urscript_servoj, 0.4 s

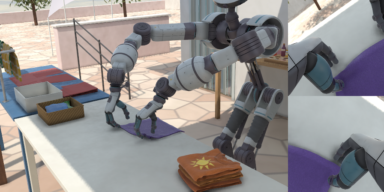R joints 120 26 -118 73 97 -57 47, 837 -107 45, -46 6 -89, 89 1 -46, 50, tips 22 23 153, 30 94 154, 6 94 154. L joints 123 35 -122 98 50 -49 87, 807 108 41, -2 -3 -100, -100 0 2, 53, tips 21 -22 153, 30 -95 155, 6 -95 154. Torso joints 450. Base. Camera 1618 1519 747, -47 -83 -30, -86 51 -5
servoj([2.0956, 0.4581, -2.0602, 1.2662, 1.6928, -0.9923, 0.8175]) # right
rq_move(147) # right
set_thumb([0.022, 0.023, 0.153]) # right
set_index([0.030, 0.094, 0.154]) # right
set_middle([0.006, 0.094, 0.154]) # right
servoj([2.1399, 0.6031, -2.1346, 1.7103, 0.8726, -0.8560, 1.5178]) # left
rq_move(142) # left
set_thumb([0.021, -0.022, 0.153]) # left
set_index([0.030, -0.095, 0.155]) # left
set_middle([0.006, -0.095, 0.154]) # left
set_torso([0.450])
set_base([0.000, 0.000, 0.0000])

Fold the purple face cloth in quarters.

servoj([2.1803, 0.5092, -2.1273, 1.4468, 1.4983, -0.8767, 1.0203]) # right
rq_move(135) # right
set_thumb([0.022, 0.020, 0.153]) # right
set_index([0.030, 0.096, 0.154]) # right
set_middle([0.006, 0.096, 0.154]) # right
servoj([2.1662, 0.6277, -2.1355, 1.7918, 0.7707, -0.9072, 1.5982]) # left
rq_move(135) # left
set_thumb([0.021, -0.020, 0.153]) # left
set_index([0.029, -0.096, 0.155]) # left
set_middle([0.006, -0.096, 0.154]) # left
set_base([0.000, 0.000, 0.0001])
